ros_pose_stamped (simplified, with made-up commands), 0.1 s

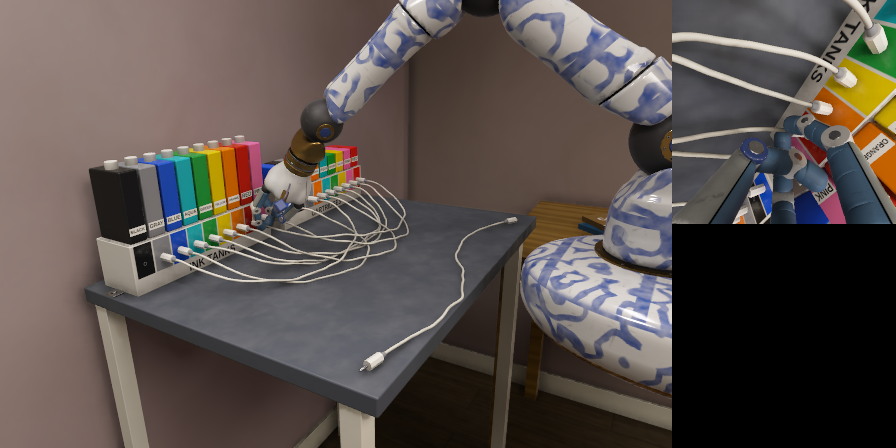R 705 136 54, 57 3 -82, 82 4 57, 15, tips 0 28 102, 9 3 147, -8 3 147. Base. Camera 36 803 352, 57 -76 -31, -81 -59 -4
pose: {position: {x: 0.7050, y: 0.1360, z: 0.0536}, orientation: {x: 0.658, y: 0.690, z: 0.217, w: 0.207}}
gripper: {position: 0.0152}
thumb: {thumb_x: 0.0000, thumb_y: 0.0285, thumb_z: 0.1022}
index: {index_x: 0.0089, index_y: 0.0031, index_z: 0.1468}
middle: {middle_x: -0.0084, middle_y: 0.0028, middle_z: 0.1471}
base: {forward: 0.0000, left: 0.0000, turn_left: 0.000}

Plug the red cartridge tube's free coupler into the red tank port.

pose: {position: {x: 0.7039, y: 0.1360, z: 0.0535}, orientation: {x: 0.658, y: 0.691, z: 0.217, w: 0.207}}
gripper: {position: 0.0161}
thumb: {thumb_x: 0.0000, thumb_y: 0.0274, thumb_z: 0.1003}
index: {index_x: -0.0101, index_y: 0.0011, index_z: 0.1367}
middle: {middle_x: 0.0109, middle_y: 0.0009, middle_z: 0.1369}
base: {forward: 0.0001, left: 0.0000, turn_left: 0.000}
